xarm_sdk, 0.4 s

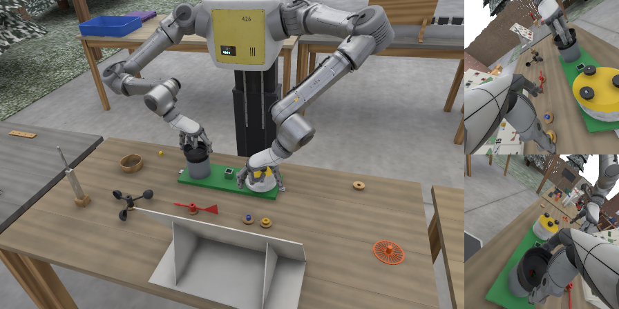R 495 -66 131, -2 1 -100, 5 100 1, 91, tips 10 -4 134, 26 105 137, 7 101 135, -11 47 60. L 626 221 132, 0 0 -100, -28 96 0, 104, tips 9 10 133, 26 -112 135, 7 -112 135, -11 -43 71. Base. Camera 1404 446 847, -75 -30 -59, -33 94 -7
right.set_servo_cartesian([494.6, -65.9, 131.4, 179.4, -1.1, 177.1])
right.set_gripper_position(742)
right.move_thumb(9.7, -3.6, 133.6)
right.move_index(25.7, 105.5, 136.9)
right.move_middle(7.3, 100.8, 135.5)
right.move_ring(-11.1, 46.8, 60.0)
left.set_servo_cartesian([625.8, 221.0, 132.3, 179.9, 0.0, -163.9])
left.set_gripper_position(850)
left.move_thumb(8.8, 9.8, 132.8)
left.move_index(26.2, -112.1, 135.0)
left.move_middle(7.4, -112.2, 135.3)
left.move_ring(-11.0, -43.1, 71.3)
base.move(0.0, 0.0, 0.0)

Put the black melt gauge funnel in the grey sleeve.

right.set_servo_cartesian([495.7, -64.7, 131.9, 178.9, -1.9, 177.2])
right.set_gripper_position(620)
right.move_thumb(6.8, 8.8, 134.7)
right.move_index(25.1, 105.2, 137.2)
right.move_middle(7.8, 95.0, 134.8)
right.move_ring(-11.1, 46.0, 60.6)
left.set_servo_cartesian([625.9, 221.0, 132.2, 179.9, 0.0, -163.9])
left.move_thumb(9.0, 9.9, 132.8)
left.move_index(26.0, -111.1, 135.0)
left.move_middle(7.3, -112.2, 135.3)
left.move_ring(-11.0, -43.1, 71.2)
